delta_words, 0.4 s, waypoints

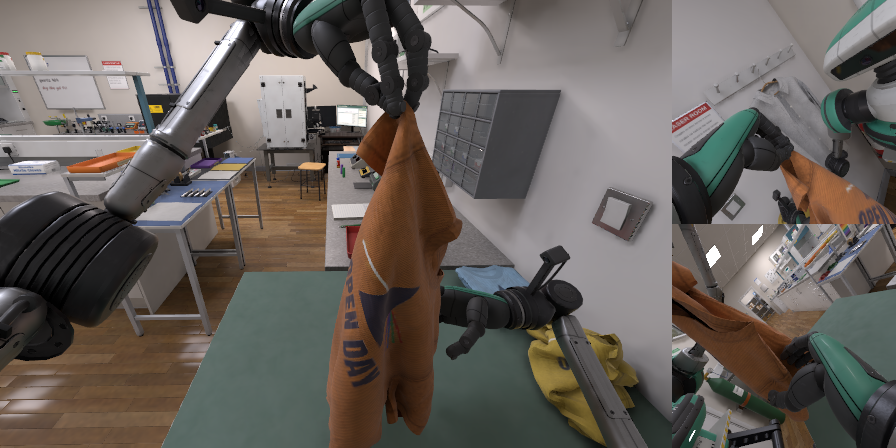R 137 316 277, -72 11 -68, -69 0 73, 52, tips 15 13 124, 21 80 125, 4 81 125, -12 81 121, -27 83 109. L 51 9 259, 45 79 -41, -58 61 53, 0, tips 13 -44 123, 21 -49 125, 3 -53 126, -13 -47 122, -27 -49 110. Base. Head 0 24. Camera 1422, 0 45 89, 100 0 0

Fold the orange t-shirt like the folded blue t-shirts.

R right 0 open 1t500500500i500500500m500501500r500497500l500497500 L right 0t506472485i498517492m501511494r500500500l500500500 B500500500
